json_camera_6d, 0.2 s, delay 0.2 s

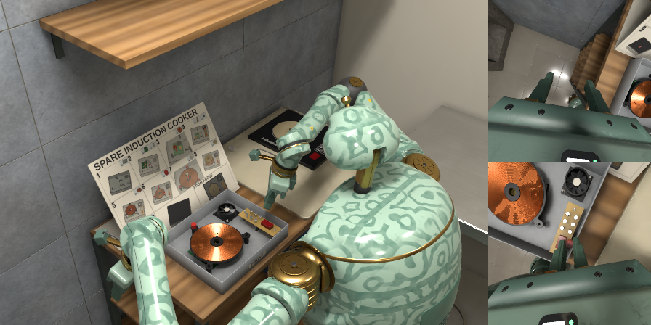R 68 112 1456, -28 74 61, 9 -61 79, 13. L -259 272 1148, -32 60 73, 55 -51 66, 59. Base. Camera 1079, 1 -79 -61
{"right": {"position": [0.068, 0.112, 1.456], "rotation": [-0.954, -0.281, -0.103, 0.094, -0.610, 0.787], "gripper": 0.013}, "left": {"position": [-0.259, 0.272, 1.148], "rotation": [-0.771, -0.614, 0.169, 0.550, -0.509, 0.663], "gripper": 0.059}, "base": [0.000, 0.000, 0.000]}

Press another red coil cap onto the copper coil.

{"right": {"position": [0.015, 0.159, 1.418], "rotation": [-0.954, -0.231, -0.189, -0.009, -0.611, 0.792], "gripper": 0.000}, "left": {"position": [-0.259, 0.272, 1.148], "rotation": [-0.771, -0.614, 0.168, 0.550, -0.510, 0.662], "gripper": 0.059}, "base": [0.000, 0.000, 0.000]}
